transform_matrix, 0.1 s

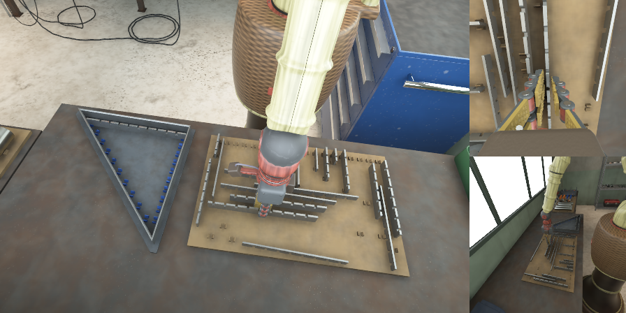R 546 35 48, 0 0 -100, 99 13 0, 12. Camera 856 15 714, -55 -11 -83, -26 97 4
matrix: -0.131 0.991 -0.003 0.546 0.991 0.131 -0.003 0.035 -0.002 -0.003 -1.000 0.048; gripper: 0.012

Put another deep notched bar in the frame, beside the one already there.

matrix: -0.131 0.991 -0.003 0.547 0.991 0.131 -0.003 0.036 -0.003 -0.003 -1.000 0.048; gripper: 0.000
